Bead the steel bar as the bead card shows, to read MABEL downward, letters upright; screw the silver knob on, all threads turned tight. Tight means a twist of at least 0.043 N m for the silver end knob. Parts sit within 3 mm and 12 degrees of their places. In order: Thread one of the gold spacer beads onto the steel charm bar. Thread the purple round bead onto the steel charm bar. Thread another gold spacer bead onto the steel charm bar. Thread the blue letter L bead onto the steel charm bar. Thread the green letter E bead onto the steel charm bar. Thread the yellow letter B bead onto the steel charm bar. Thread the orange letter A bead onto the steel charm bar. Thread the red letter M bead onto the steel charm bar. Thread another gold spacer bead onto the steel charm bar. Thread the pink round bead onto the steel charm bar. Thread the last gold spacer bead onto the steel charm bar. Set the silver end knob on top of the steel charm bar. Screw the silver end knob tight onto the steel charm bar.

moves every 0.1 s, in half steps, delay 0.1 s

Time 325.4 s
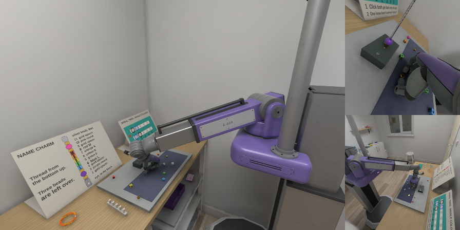C517 R466646448500600501548499588005t518531604i518565604m506536587r491531579l481532571e480589425

Rt500504500
Ri500496500
Rt500501500
Rt500501500i501496500
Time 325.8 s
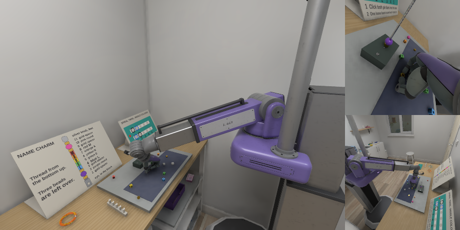C517 R466646448500600501548499588000t518535604i518562604m506536587r491531579l481532571e480589425

Rt500502500i501496500
Rt500499499i500499500m500500499r500500498l501500500
Rm500499498l501500499
Rr500500497l501500498
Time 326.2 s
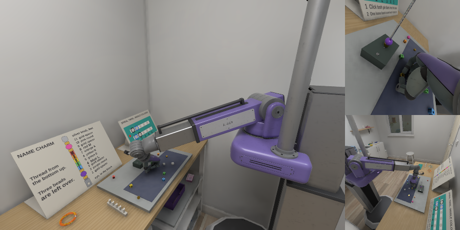C517 R466646448500600501548499588000t517536604i519561604m506536587r491531578l482532570e480589425

Rt500501500i500499500m500499498
hold
hold
R502492501m500500499
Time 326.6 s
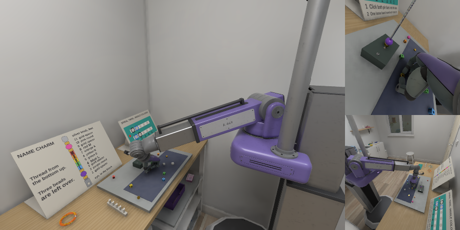C517 R466646448500600500548500588000t517535604i519561604m506535584r491531576l482532568e480589425

R500480500r500499499
R499460502
R498444506
R497424509r500500499
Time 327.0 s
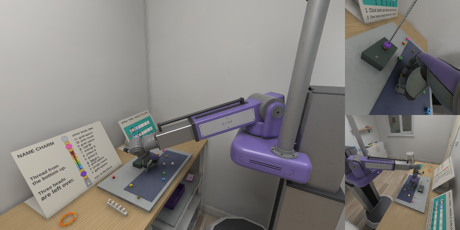C517 R466642448500600500548500588000t517535604i519561604m506535584r492530576l482532568e480586425

R493410514l501500500
R486398521
R480392527500498500500
R472394533
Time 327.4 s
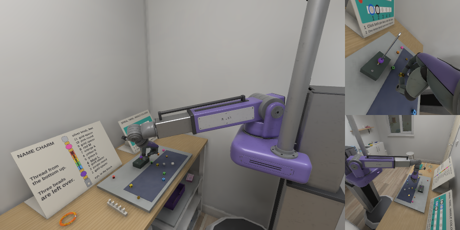C517 R464624451500600500548500588000t517535604i519561604m506535584r492531576l482532568e479572427

R469404534
R466418537500498500500i500499499
R466434537
R468454538
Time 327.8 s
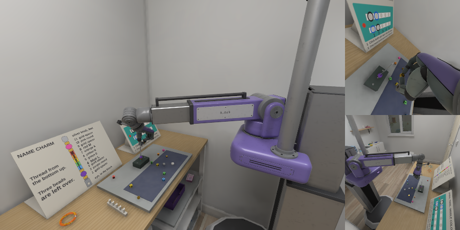C517 R458607458500600500546500589000t517535604i519561604m506535584r492531576l482532568e474557432

R472474533i500499500
R478488528
R485498518
R492502510
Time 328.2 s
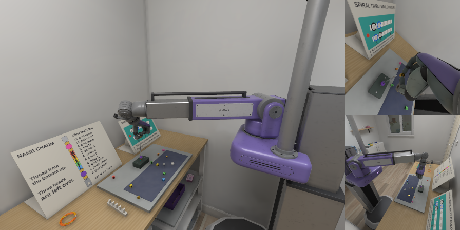C517 R452602463500600500546500589000t517535604i519560604m506535584r492531576l482532568e468552437

hold
R501498503
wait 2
R504506501
R504512501
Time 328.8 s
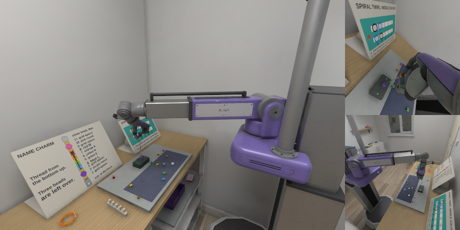C517 R451603464500600500546500589000t517535604i519560604m506535584r492531576l482532568e467552438

R503516503
R501512503
R502510501
R502508501
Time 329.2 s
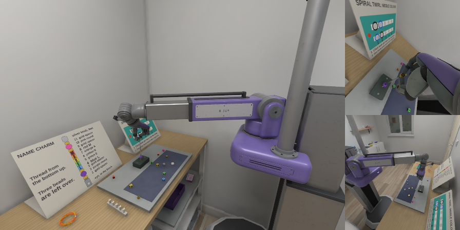C517 R452605464500600500546500589000t517535604i519560604m506535584r492531576l482532568e467554439

R502508501
R502510501
R502512501502498505500
R502514501503498510500
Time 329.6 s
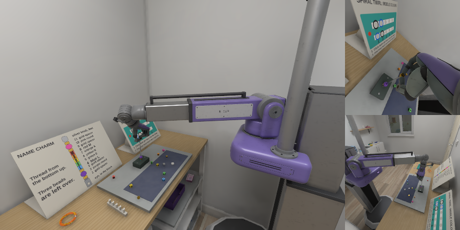C517 R452608464500600500546500589000t517535604i519560604m506535584r492531576l482532568e467556439

R504520501507500515500
R504526499510500520500
R504534499514500526500
R504538499515500531500
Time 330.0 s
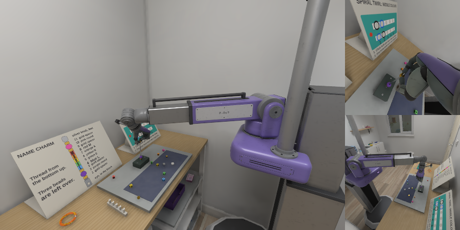C517 R451612465492600504546500589000t517535604i519560604m506535584r492531576l482532568e472560437

R503542499516500533500
R504542499515500531500
R504550501511500523500
R502556501506500513500
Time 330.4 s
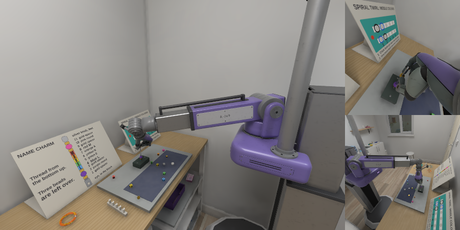C517 R451620465472595514546500589000t517535604i519560604m506535584r492531576l482532568e480569433

R502554501
R502546501
R502532501
R502522501
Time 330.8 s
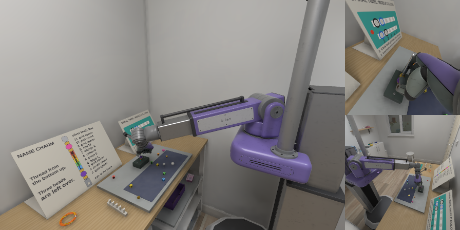C517 R451630465467593517546500589000t517535604i519560604m506535584r492531576l482532568e482579432

R502510501
Rt500499500i500501500
hold
Rt500498500i500501500
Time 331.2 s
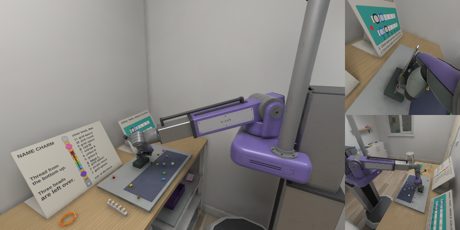C517 R451633465467593517546500589000t517535604i519561604m506535584r492531576l482532568e482582432

Ri500502500
Rt500497500i499504501r500500501
Rt500494500i499506501m500500502l500500501
Rm500501502r500501502l500500502
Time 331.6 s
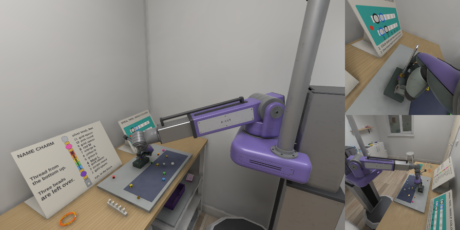C517 R451633465467593517546500589001t517533604i518563604m506535584r492531576l482532568e482582432

Rm500501502l500501502
Rl500501502
Rm500500501
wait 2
R510494495
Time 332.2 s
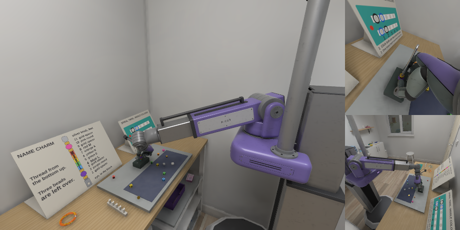C517 R451633465467593517546500589009t517527604i518567605m506536586r492532578l482532570e482582432

R522492486
R535496472
R546502459500502500500
R558510442500504500500
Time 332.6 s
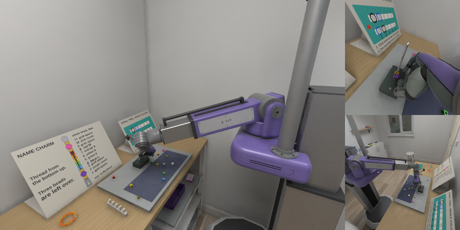C517 R454632462467593517546500589009t517527604i518567605m506536587r492532578l482532570e486581430

R568514431500506500500
R575516422500510500500
R577516419500514500500t500502500i500498500
R577514417500518500500t500501500i500499500
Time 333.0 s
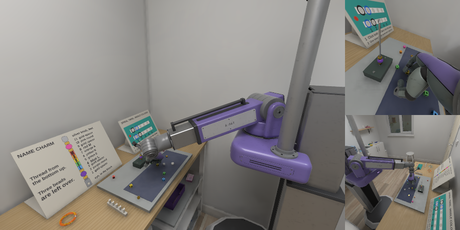C517 R468635448467592519550500587009t517527604i518567605m506536587r492532578l482532570e496583419

R574512422499520502500m500500499r500499498l501500499
R567510430497522501500t500502500i500499500m500500501r499500500l500500501
R557510439498522499500t500501500m500500499r500499499l501500500
R547510451499520497500m500500501r500500501l500500501
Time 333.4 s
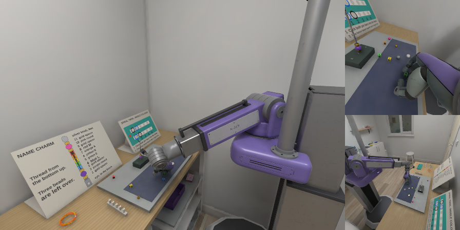C517 R480637435468592523559500581008t517529604i518566605m506536586r492531578l482532570e505585406

R537508460501518498500i500499499m500500499r500500499
R527506471500514500500i500499499m500500499r500500498l500500499
R518504479500510500500m500501500r500500499l500500501
R510502491t500501500m500500501
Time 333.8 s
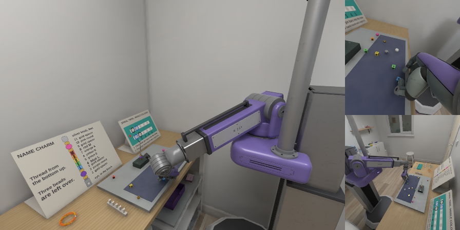C517 R488639426471592528569500572006t517530604i518565605m506536586r491531577l482532570e508587399

R503500497498502499500r500500501
hold
hold
Ri500500501
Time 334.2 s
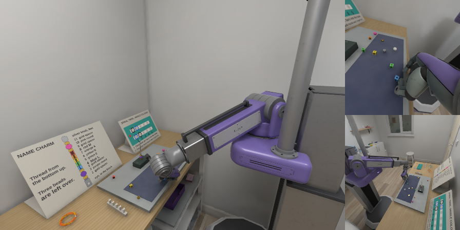C517 R489640425472592527570500571005t517530604i518565605m506536587r491531578l481532571e508587398

hold
hold
R501500503
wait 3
R496506505
R493512508
R490518511
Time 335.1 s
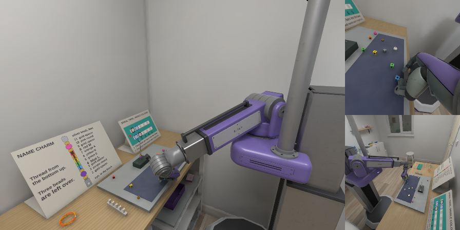C517 R488641425472592527570500571005t517531604i518565605m506536587r491531578l481532571e508587399

R490520511
R490520509
R494516506
R499510504
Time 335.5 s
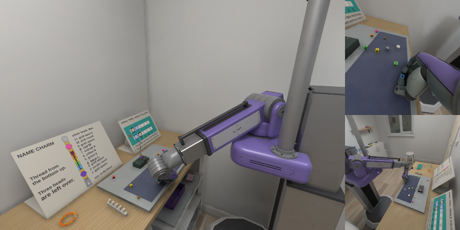C517 R486644427472592527570500571005t517531604i518565605m506536587r491531578l481532571e505591400

R501506503
hold
R500500500
Rt500502500i500498499
Rt500505500i500495499
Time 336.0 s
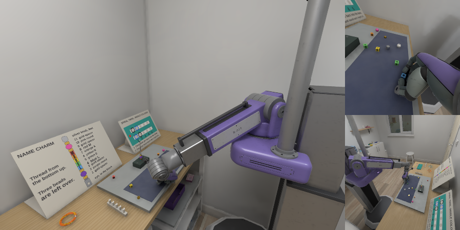C517 R486646427472592527570500571005t517531604i518565605m506536587r491531578l481532571e505592400

hold
Ri501495499
Ri501495499
Rt500499500i500499500
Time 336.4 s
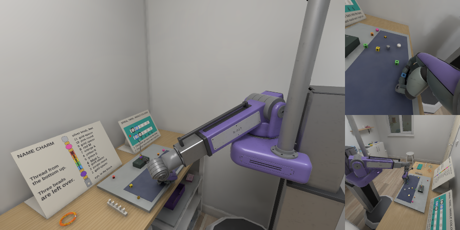C517 R486646427472592527570500571000t517535604i518561604m506536587r491531578l481532571e505592400

Rt501499499i500499499m500500498r500499498l501500499
Rm500499497r500499496l501500497
Rt500502499i500497499m500498496l502500497
Rm500498496r500499496l501500497
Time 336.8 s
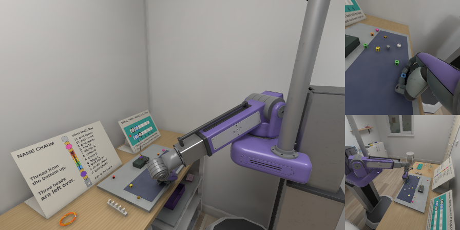C517 R486646427472592527570500571000t518534604i519559604m507536586r492531578l482532570e505592400

Rm500499496r500499496l501500497
hold
hold
R499488504
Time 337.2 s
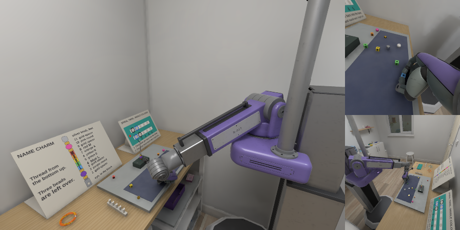C517 R486646427472592527570500571000t517535604i519559604m507534581r492530573l482532565e505592400

R495476509
R487462519
R477454530
R464444543500498500500
